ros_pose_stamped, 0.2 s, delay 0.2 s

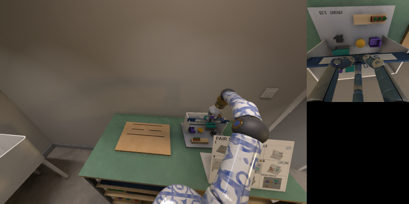R 632 -218 1047, 11 10 -99, 48 87 14, 4, tips 0 -8 146, 8 4 148, -11 7 149. Base. Camera 28 159 1621, 81 8 -58, 10 -100 0
pose: {position: {x: 0.6320, y: -0.2176, z: 1.0470}, orientation: {x: 0.249, y: 0.966, z: 0.060, w: 0.041}}
gripper: {position: 0.0037}
thumb: {thumb_x: 0.0000, thumb_y: -0.0076, thumb_z: 0.1461}
index: {index_x: 0.0078, index_y: 0.0044, index_z: 0.1475}
middle: {middle_x: -0.0108, middle_y: 0.0073, middle_z: 0.1487}
base: {forward: 0.0000, left: 0.0000, turn_left: 0.000}

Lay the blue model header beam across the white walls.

pose: {position: {x: 0.6321, y: -0.2172, z: 1.0438}, orientation: {x: 0.249, y: 0.966, z: 0.049, w: 0.045}}
gripper: {position: 0.0000}
thumb: {thumb_x: 0.0000, thumb_y: -0.0035, thumb_z: 0.1436}
index: {index_x: 0.0017, index_y: 0.0060, index_z: 0.1453}
middle: {middle_x: 0.0026, middle_y: -0.0015, middle_z: 0.1408}
